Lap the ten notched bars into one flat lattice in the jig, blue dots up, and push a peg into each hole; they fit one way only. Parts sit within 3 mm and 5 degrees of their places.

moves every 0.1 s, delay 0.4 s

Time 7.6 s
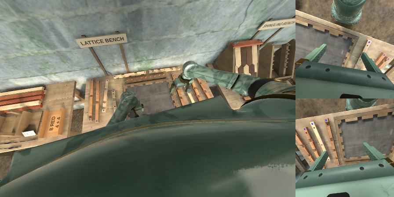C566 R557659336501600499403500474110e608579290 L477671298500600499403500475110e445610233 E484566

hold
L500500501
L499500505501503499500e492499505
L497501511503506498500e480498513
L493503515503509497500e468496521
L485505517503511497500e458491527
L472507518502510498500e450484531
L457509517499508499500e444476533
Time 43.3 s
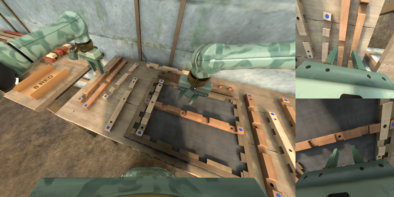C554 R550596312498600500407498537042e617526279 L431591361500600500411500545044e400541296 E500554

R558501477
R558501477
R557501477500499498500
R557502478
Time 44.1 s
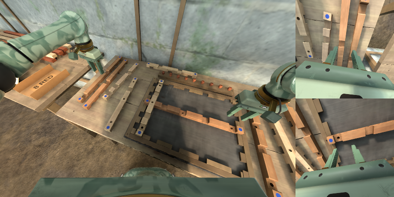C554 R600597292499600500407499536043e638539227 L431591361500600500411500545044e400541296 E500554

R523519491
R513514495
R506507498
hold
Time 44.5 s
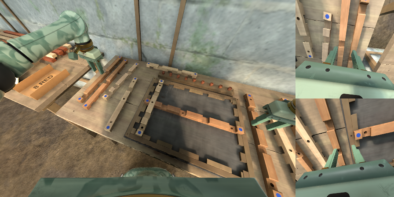C554 R621602283500600500407500536043e636545211 L431591361500600500411500545044e400541296 E500554

hold
hold
R499504499
R498509499
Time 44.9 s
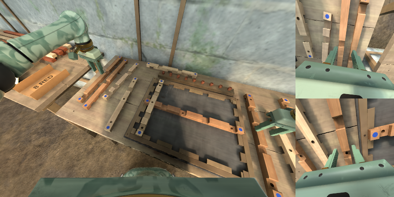C554 R626607281500600500407500536043e636545210 L431591361500600500411500545044e400541296 E500554

R499511499
R500511499
R500509500
R500506500
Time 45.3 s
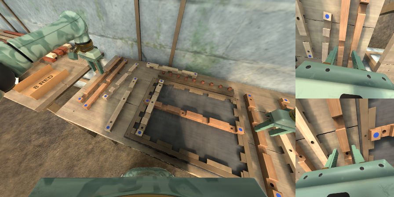C554 R626609281501600500407501536043e636545210 L431591361500600500411500545044e400541296 E500554

hold
hold
R499500499500500500460
R499500499500500500460
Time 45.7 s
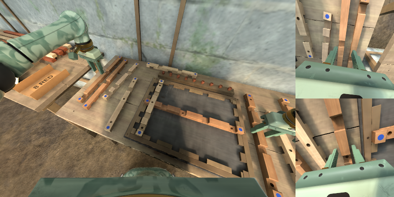C554 R626614281501600500407501536043e636545211 L431591361500600500411500545044e400541296 E500554

R500500500500500500460
hold
hold
R500499499500500500473
hold
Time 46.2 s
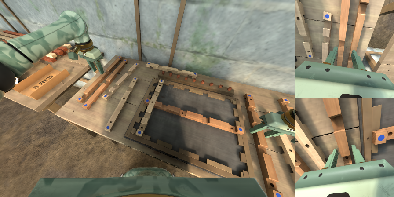C554 R625614281501600500407501536043e636545211 L431591361500600500411500545044e400541296 E500554

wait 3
R500492500
R500484500
R498474500e499502499
R496466502500499500500
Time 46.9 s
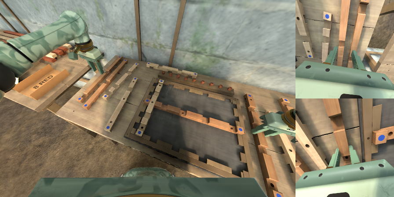C554 R626614281501600500407501536027e636545211 L431591361500600500411500545044e400541296 E500554

R491468508500496500500
R484476513500491500500
R477486520500484500500
R471494526500477500500
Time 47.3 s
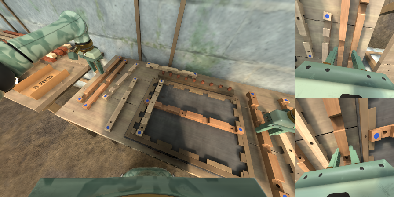C554 R625605281500600500407500536027e636545210 L431591361500600500411500545044e400541296 E500554

R463499532500470500500
R457500537500465500500
R454501540500462500500
R454501540500462501500e486482562
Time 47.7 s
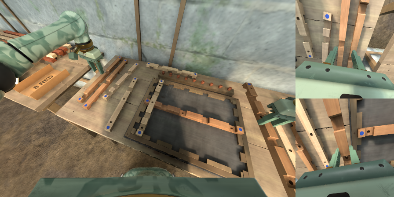C554 R617597289500600499402501518027e638540222 L431591361500600500411500545044e400541296 E500554

R453501540500461501500
R454501540500461500500
R454503540500462500500
R456505539501465500500
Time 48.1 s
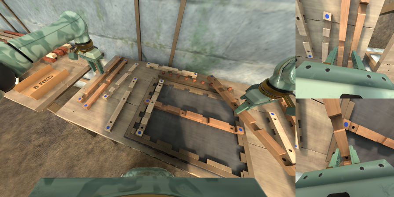C554 R598598306501600499407500464027e635533249 L431591361500600500411500545044e400541296 E500554

R461508535501472500500
R467510530501482500500
R477508521501492501500
R486505513
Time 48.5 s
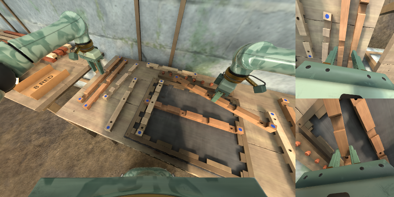C554 R578599324501600498443499418027e622531274 L431592361500600500411500545044e400541296 E500554

R494502505501500500500
R499500501
hold
hold
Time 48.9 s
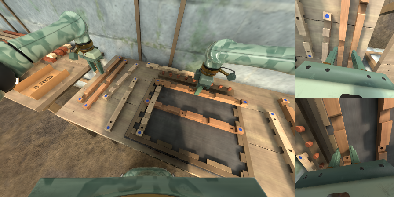C554 R565603335501600498464499407027e612533285 L431592361500600500411500545044e400541296 E500554

hold
R500500500
R500502500501500500500
R500504500
R500504499
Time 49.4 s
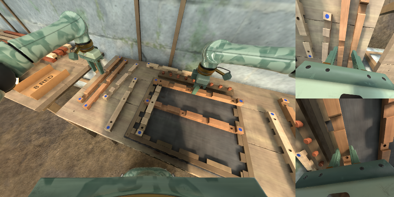C554 R564604336501600499464499407027e612533285 L431591361500600500411500545044e400541296 E500554

R500504499
R500505499
R500505500
R500504500
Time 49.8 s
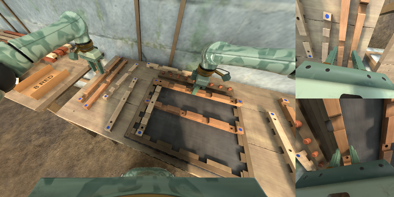C554 R564606337501600500463500407027e612534285 L431591361500600500411500545044e400541296 E500554

R500503499
R500503499
R500503499
R500503500
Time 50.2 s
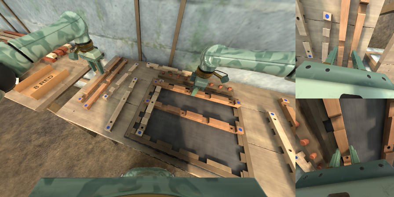C554 R564608337501600500464500407027e612536285 L431591361500600500411500545044e400541296 E500554

R500504500501500501500
R500504499
hold
R500500499
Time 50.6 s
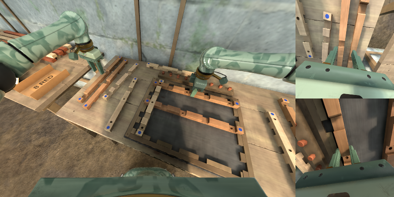C554 R564610336502600499464500407027e612537286 L431591361500600500411500545044e400541296 E500554

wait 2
R500500499500500501512 L495500496
R500499499 L488501492500499500500
L477503486500495500500
R500497500 L467504480500490500500
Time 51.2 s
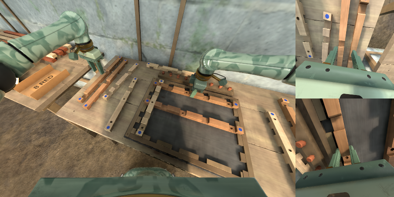C554 R564611337501600500464500407027e612537285 L431591361500600500411500545044e400541296 E500554

R500493499e499493501 L458506475500486500500
R500487499 L453507471500483500500
R500477500500498500500 L450508469500481500500
R501470500500494500500 L449508469499481500500
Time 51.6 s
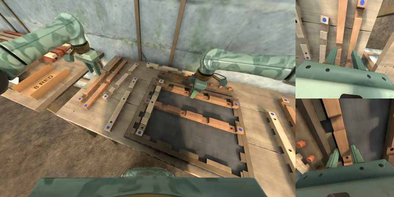C554 R564611336500600500464500407039e612537285 L424593357500600500409500540044e391542290 E500554

R503470500500485499500 L449508469499481500500
R506474502500475499503 L451508470499481500500
R510479505500469500500 L456506474500485500500
R515483506500465500500 L464505478500490500500
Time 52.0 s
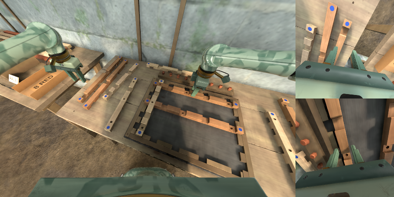C554 R564604337500600500466500406039e613532284 L403596345500600500401500515044e376542275 E500554

R520488508500461500500 L475503484
R523493511500459499500 L485502491
R526497512500456499500 L493501496
R528500513500454500500
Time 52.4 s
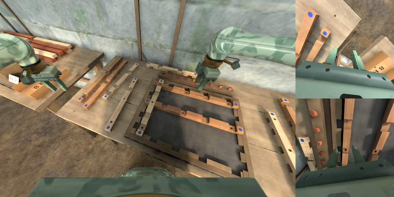C554 R568593338500600500505500400042e615531282 L382600332500600500401500489044e368542260 E500554

R529500513500453500500
R529500513501452499500e502507498
R528501512501453499500
R529500513501454499500
